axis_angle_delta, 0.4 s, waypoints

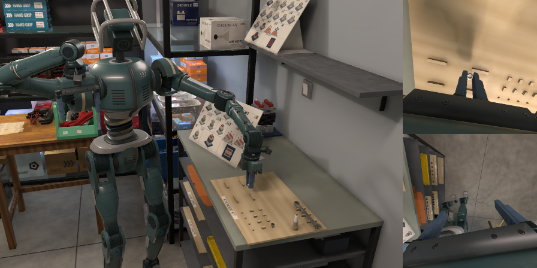R 360 -299 417, 0 0 -100, 0 -100 0, 110. L 603 286 57, 1 0 -100, 95 -32 1, 12. Base. Camera 1545 -640 842, -75 53 -40, 58 82 1

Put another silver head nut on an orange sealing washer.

right position: 0.0 0.0 0.0
left position: -5.2 12.9 3.8; rotation: -0.12 0.17 0.98 22.4; gripper: 0.9
base: 0.0 0.0 0.0
